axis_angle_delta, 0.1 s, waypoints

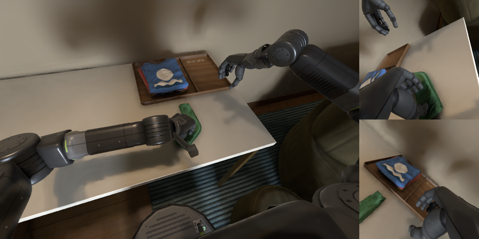R 503 -318 954, 8 9 -99, 97 21 10, 43, tips 15 18 124, 21 76 125, 4 76 125, -13 76 122, -28 79 109. L 388 -125 814, 8 -11 -99, -57 81 -13, 30, tips 15 -24 124, 21 -69 125, 4 -70 125, -12 -70 122, -27 -72 109. Base. Head -17 49. Camera 109 14 1326, 56 -22 -80, -30 -95 5

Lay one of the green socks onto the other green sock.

right position: 0.0 0.0 0.0; rotation: -0.20 0.17 -0.97 0.7; gripper: 4.2; thumb: 0.0 0.0 0.0; index: 0.0 -0.1 0.0; middle: 0.0 0.0 0.0; ring: 0.0 0.0 0.0; little: 0.0 -0.1 0.0
left position: -0.3 0.3 1.0; rotation: 0.78 0.62 -0.07 3.5; thumb: 0.0 0.0 0.0; index: 0.0 0.0 0.0; middle: 0.0 0.0 0.0; ring: 0.0 -0.1 0.0; little: 0.0 0.0 0.0
base: 0.0 0.0 0.0
head: 0.5 -0.2
